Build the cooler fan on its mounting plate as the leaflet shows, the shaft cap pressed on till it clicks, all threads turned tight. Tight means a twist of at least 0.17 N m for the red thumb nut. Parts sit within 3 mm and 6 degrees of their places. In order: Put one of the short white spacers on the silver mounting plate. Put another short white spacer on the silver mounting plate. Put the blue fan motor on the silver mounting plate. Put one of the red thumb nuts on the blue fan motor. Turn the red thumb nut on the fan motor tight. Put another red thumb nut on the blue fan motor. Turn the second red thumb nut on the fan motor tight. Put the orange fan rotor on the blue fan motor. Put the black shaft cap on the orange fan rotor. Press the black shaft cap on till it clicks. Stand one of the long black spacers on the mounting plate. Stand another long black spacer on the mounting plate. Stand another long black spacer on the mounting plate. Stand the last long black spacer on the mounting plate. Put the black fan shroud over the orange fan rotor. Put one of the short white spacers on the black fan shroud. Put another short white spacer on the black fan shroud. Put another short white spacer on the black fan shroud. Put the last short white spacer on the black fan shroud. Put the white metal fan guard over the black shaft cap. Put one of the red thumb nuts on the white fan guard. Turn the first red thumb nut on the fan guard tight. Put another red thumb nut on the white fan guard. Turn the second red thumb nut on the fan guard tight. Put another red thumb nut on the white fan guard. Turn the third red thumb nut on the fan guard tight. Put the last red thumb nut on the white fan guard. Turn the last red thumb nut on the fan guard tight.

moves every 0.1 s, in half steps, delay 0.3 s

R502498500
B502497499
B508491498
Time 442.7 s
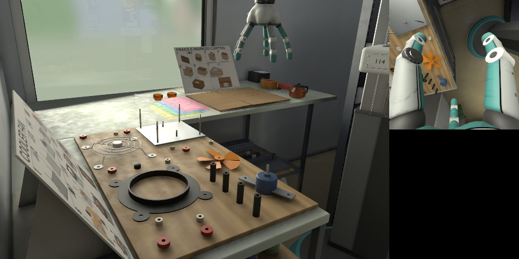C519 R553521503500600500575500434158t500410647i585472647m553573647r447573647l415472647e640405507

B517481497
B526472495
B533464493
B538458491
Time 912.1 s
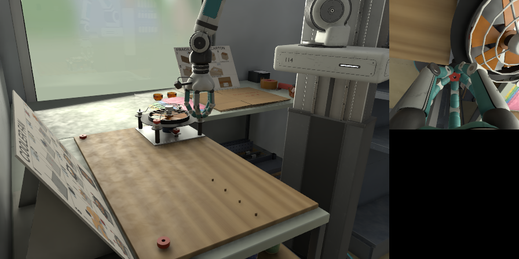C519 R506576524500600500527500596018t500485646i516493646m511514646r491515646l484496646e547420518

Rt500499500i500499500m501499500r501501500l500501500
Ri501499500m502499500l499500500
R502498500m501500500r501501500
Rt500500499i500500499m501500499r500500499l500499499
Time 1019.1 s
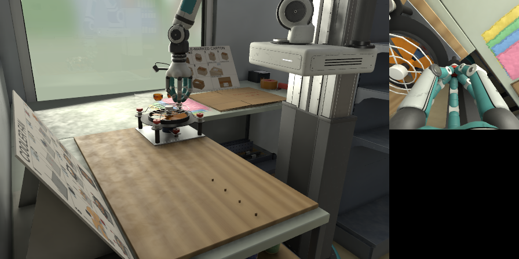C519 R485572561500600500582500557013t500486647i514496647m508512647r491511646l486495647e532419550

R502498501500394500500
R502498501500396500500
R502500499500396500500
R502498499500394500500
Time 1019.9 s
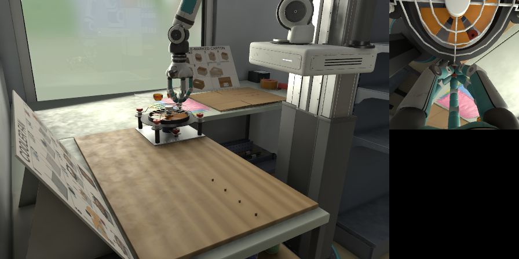C519 R485572561500600500453500588012t500486647i514496647m508511647r491511646l486495647e532419550

R502498499500394500500
R502498499500394500500
R502498499500394500500
R502498501500396500500
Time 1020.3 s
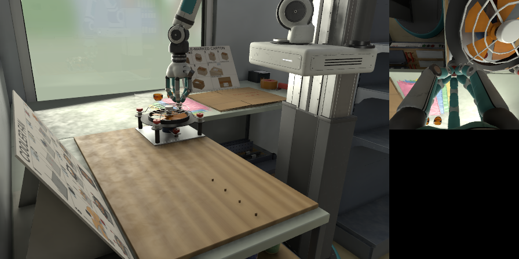C519 R485572561500600500402500521012t500486647i514496647m508511647r491511646l486495647e532419550

R502498501500396500500
R502500501500394500500
R502500499500394500500
R502498499500396500500
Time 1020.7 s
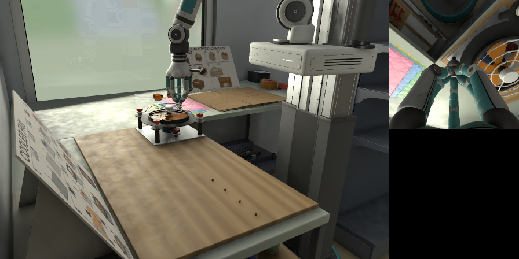C519 R485572561500600500415500447012t500486647i514496647m508511647r491511646l486495647e532419550

R502498499500396500500
R502498501500394500500
R502498501500394500500
R502498501500394500500
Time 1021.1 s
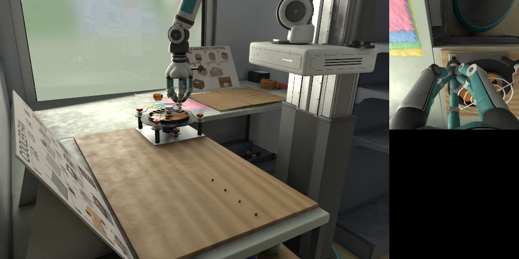C519 R485572561500600500477500403012t500486647i514496647m508511647r491511646l486495647e532419550

R502500499500402500500
R502510499500438500500
R502518501500484500500
R502514501500540500500
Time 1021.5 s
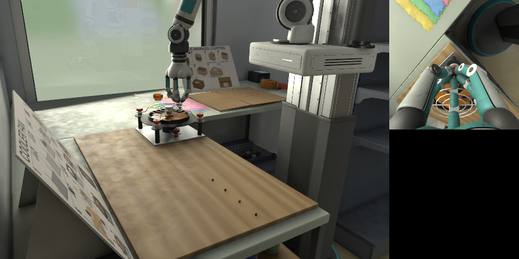C519 R485572561500600500552500414012t500486647i514496647m508511647r491511646l486495647e532419550

R502510499500582500500t500499500
R502510499500602500500
R502510501500606500500i499500500
R502508501500606500500l500501500
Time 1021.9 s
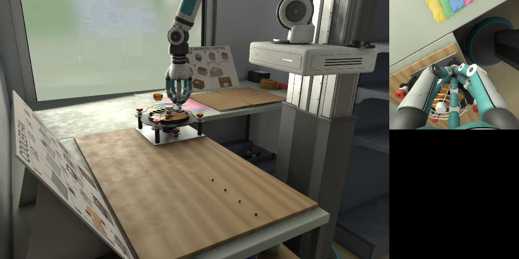C519 R485573561500600500550500413012t500487647i514496646m508512647r492512646l486495647e531420551

R502508501500606500500
R502508499500608500500
R504508499500608500500t500499501
R504508501500606500500m500501501r500500501
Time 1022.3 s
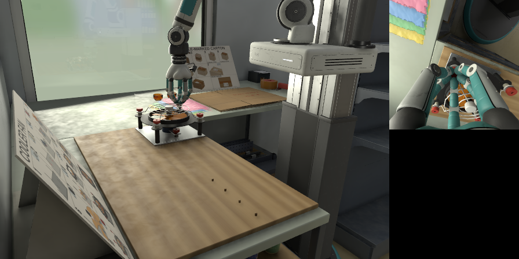C519 R485573561500600500477500403012t500486646i514495646m508511646r492512646l486496647e531420551

R502508501500606500500
R502508499500608500500
R504510499500608500500
R504510499500606500500
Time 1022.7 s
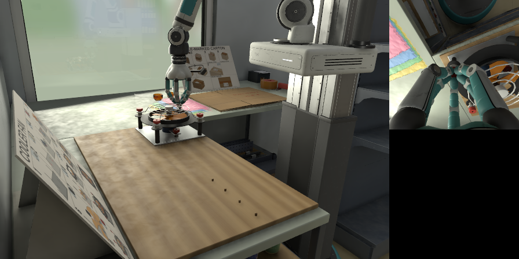C519 R485573561500600500416500446012t500486646i514495646m508511646r492512647l486496647e531420551

R504510499500606500500
R504510499498606501500m501502500
R504508499498606501500r499501500
R504508499499608498500t500498500i500502500r498500500l501499499
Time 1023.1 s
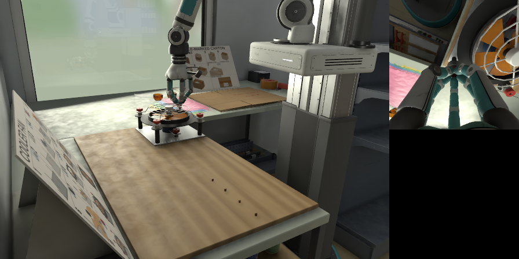C519 R485573561500600501402500520011t500486647i514495647m508511647r492511647l486496647e531420551

R504508499499608498500i500503500
R502508499500608500500t500499500i501505501m499499500l502497500
R502508499500606500500l502496500
R504508499500606500500t500503499i498504499m497497498r500495499l504498499
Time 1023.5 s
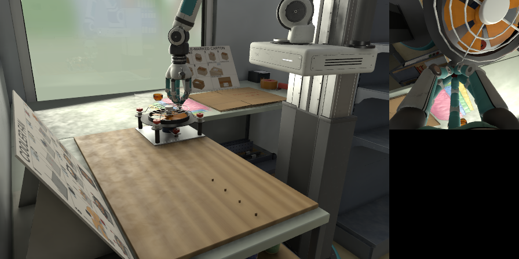C519 R485573561500600500444500583014t500485647i512493646m509512647r493512646l485499646e531420551

R504508499500608500500t500507496i492505495m494493495r504490495l510500495
R504508499500608500500t500509495i489507493m493490493r505487493l513501493
R504508499500600500500t500507496i491507494m493492494r503488494l512499494
R504508499500564500500t500498502i503503501m498502501r497499501l502497501
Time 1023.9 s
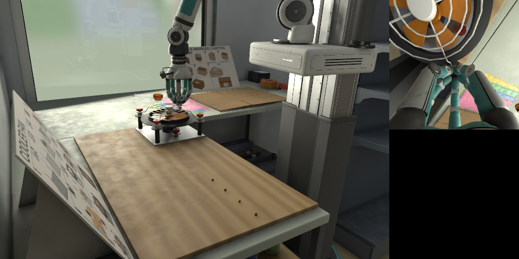C519 R485573561500600500516500599013t500485646i511493646m508511646r495514646l485499646e531420551

R503508497500526500500i503503501m498504501r496499501l503493501
Ri504504501m497504501r495498501l503492500
Rm497504501r495498501l503491500
R502506499t500496501i504502501m498505501r493499500l500492500
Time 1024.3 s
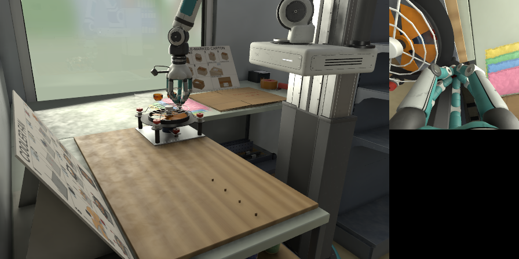C519 R485573561500600501566500575011t500487646i512494646m510509646r496513646l484502646e531420551

R502500499t500491501i508500501m502508501r491503500l496491501
R502494499t500487501i511497500m505510500r490507500l491492500
R502492499498504501500t500489501i508497500m505506500r495507501l492497501
R502494499498506501500t500497500i502497500m504501500r500504500l495502500
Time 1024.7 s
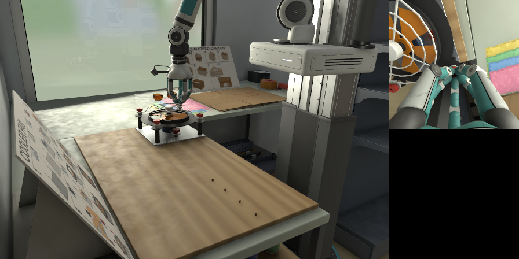C519 R485573561500600501567500574013t500487646i515497647m508513647r491512646l487495646e531420551

R502502501500502500500t500501500m502499500r502501500
R502508501500496500500r502500500
R502512499500494500500l500501500
R502512499500490500500t500501500r501500500
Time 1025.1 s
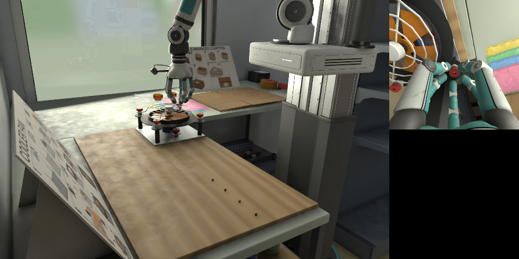C519 R485572561500600500569500573032t500475647i523494647m513519647r485518647l479491647e531420551

R502510501500480500500
R502508501501474502500
R502504501501482502500
R502500499500494500500
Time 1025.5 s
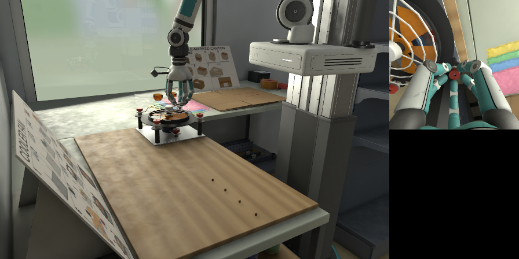C519 R485575561500600500564500577030t500477647i522493647m513519647r486518647l478493647e529421551

hold
Rt500502500i498501500m499498500r501498500l501501500
Rt500505500i495502500m497496500r503496500l505502500
Rt500505500m497496500r503496500
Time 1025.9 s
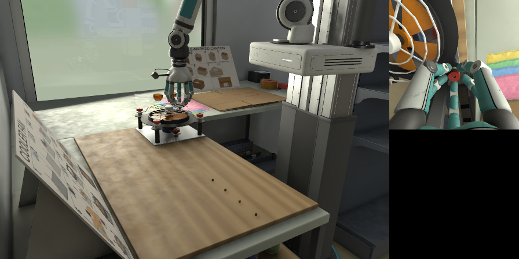C519 R485576561500600500555500583029t500478647i522493647m513519647r487518647l478493647e529422551

Rt500506500i494501500m497496500r503496500l505501500
Rt500501500i494501500m500499500r501499500l505502500
Rt500504497i495501497m496495497r504495497l505502497
Rt500511493i486504491m491487491r509487491l514504491
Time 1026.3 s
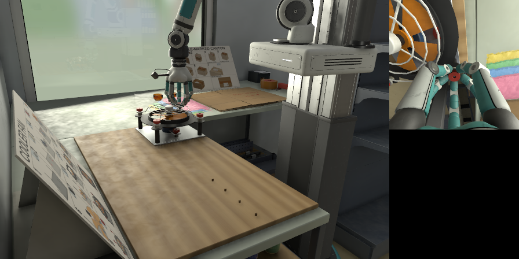C519 R485576561500600500555500583022t500482647i518495647m512516647r489516647l482494647e529422551

Rt500517490i479507485m486481485r514481485l521507485
R502498501500502500500t500517490i477508484m485480484r514480484l522508485
R502496501500510500500m486480485r514481485l521508486
R502496501500518500500i478507485
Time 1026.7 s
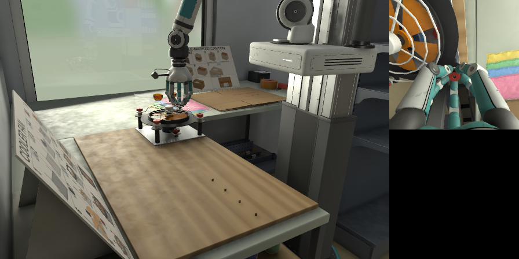C519 R485576561500600500555500583019t500483646i516495647m511515646r490514646l484494646e529422551

R502496501500524500500r513481486
R502496501500526500500i478508485r512480486
R502496501500524500500
R502496501500524500500i479510485m485482486r510479486l521505487
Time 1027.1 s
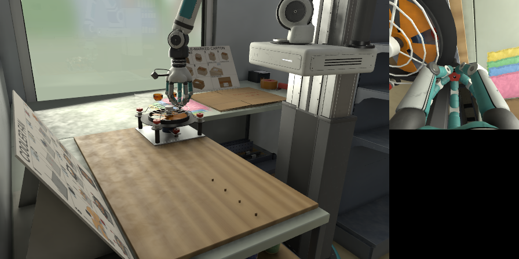C519 R485576561500600500563500578019t500483646i516494646m511514646r491515646l484495646e529422551

R502496501500524500500
R502496501500524500500i480512485m484483486r508478486l522502486
R502496499500526500500
R502496499500526500500i481515485m483485486r507477486l523500486
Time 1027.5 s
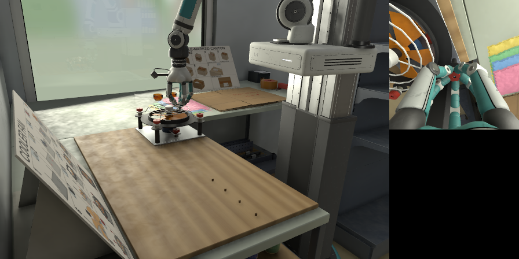C519 R485576561500600500576500565018t500483646i515492646m512513646r493516646l484497646e529422551

R502496499501524502500
R502496499501524502500i481516485m481486486r505475485l523499486
R502496499500526500500i482517485l523498486
R502496499500524500500
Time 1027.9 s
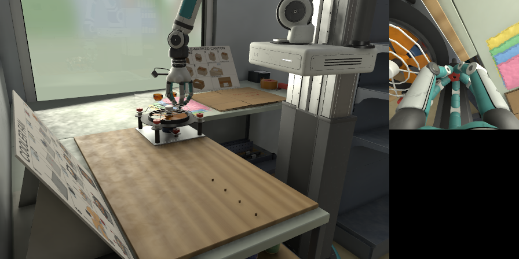C519 R485576561500600500585500553018t500484646i514492646m513512646r493516646l484498645e529422551

R502496499500516500500i482518485m481486486r504474485l524497486
hold
hold
Rt500513493i484511489m487488490r507482489l518501490
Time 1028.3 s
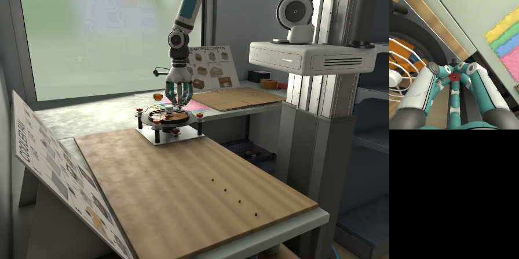C519 R485576561500600500593500536018t500483646i515492646m512512646r493516646l484497646e529422551

Rt500504498i495505497m495496497r501493497l507499497
Rt500499500i501500500m501500500r499500500l499500500
Rr499500500
Rt500499500m500500499r499500500
Ri501500499m499501499l500499499
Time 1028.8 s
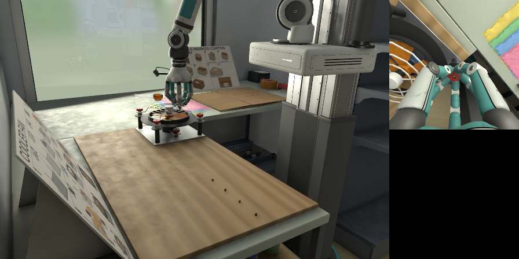C519 R485576561500600500594500535021t500482646i516492646m513513646r492517646l483497646e529422551

Rt500497499i502500499m500502499r498501499l498499499
Ri503500499m500502499l497498499
Rt500498500i502500500m500502500r498501499l498499500
Rm500501500r499501500
R502498501500494500500r499500500
R502498501500464500500l499499501
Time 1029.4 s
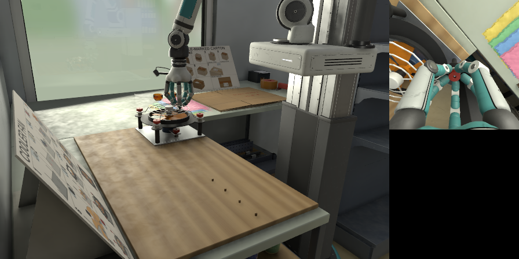C519 R485576561500600500594500535025t500479646i518491645m514515645r491518646l480497645e529422551

R502498501500434500500m500500501r499500501
R502500499500418500500i501501501m500501501r499500501l499498501
R502500499500420500500t500499500i502501501r498500501
R502498501500450500500m499501500
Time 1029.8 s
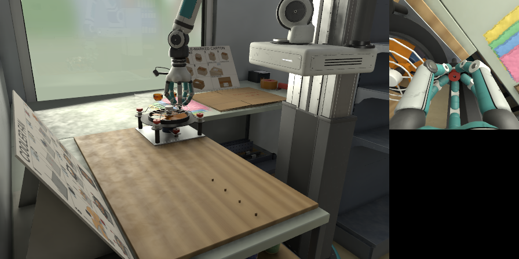C519 R485576561500600500590500545027t500478646i519491646m514516645r489519646l480496645e529422551

Ri501501500l500499500
R502498501500498500500m500501500
Rt500501500i499501500m499499500r500498500l501499500
Rt500505500i496502500m497497500r502496500l504501500
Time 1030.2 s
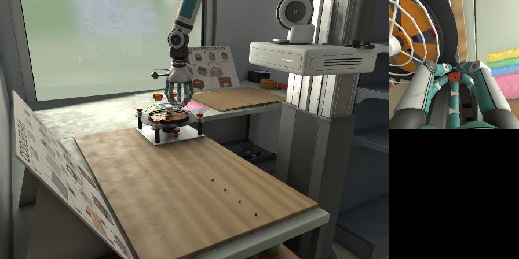C519 R485576561500600500555500583028t500478646i521492647m513517646r488519647l479494646e529422551

R502498499r503496500
Rt500504500i495502500m497496500r503496500l504501500
Rt500505500i499500500m497496500l505501500
Rt500503498i494502497m497495497r504495497l505501497
Rt500509494i485505491m492488491r509487491l514504492
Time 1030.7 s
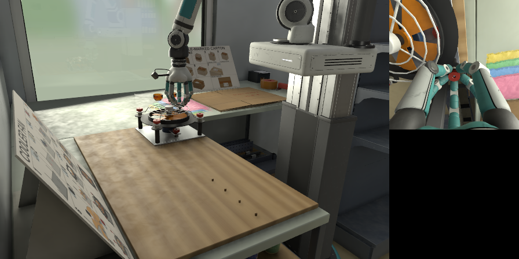C519 R485576561500600500555500583022t500482647i519494647m511516647r489516647l482494647e529422551

Rt500515490i477507485m487482485r514481485l521507486
Rt500516491i477508485m486481485r514481485l522507486
R502498499501510502500m486482486
R502496499501520502500l521505486
